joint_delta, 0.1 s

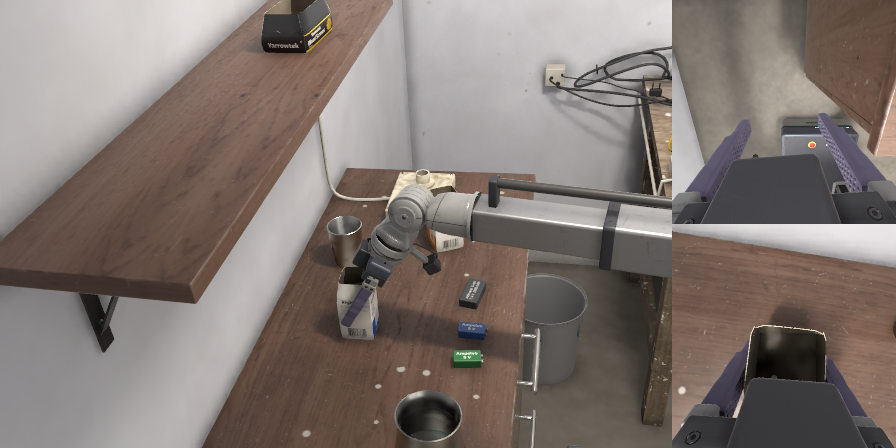R joints 9 152 166 7 -61 -14, 877 -275 892, 49 3 -87, 6 -100 0, 61. L joints 5 94 106 0 -90 0, 648 222 861, 0 0 -100, 8 -100 0, 80. Torso joints 610. Camera 553 648 1702, 28 -79 -54, -96 -27 -12

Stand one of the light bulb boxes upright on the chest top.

R500499499500505499495
